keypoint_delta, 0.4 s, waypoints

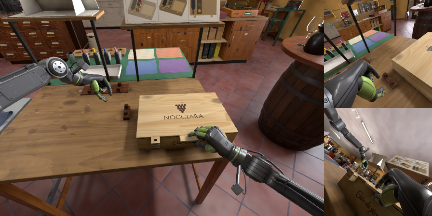R 117 451 326, -68 51 53, -40 -86 31, 5, tips 15 32 124, 16 61 126, 6 43 74, -10 40 66, -21 39 60. L -246 389 510, 37 93 -9, -23 0 -97, 17, tips 15 -24 124, 15 -69 125, 6 -43 74, -10 -40 66, -21 -39 60. Base. Head -6 42. Camera 545, 0 67 74, 100 0 0

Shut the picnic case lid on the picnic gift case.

R500502501502503498498495501t499495500i499506500m500500500r500500501l500500500 L501499500499501496501500505t500500500i499499500m500500500r500500500l500500500 B500500500
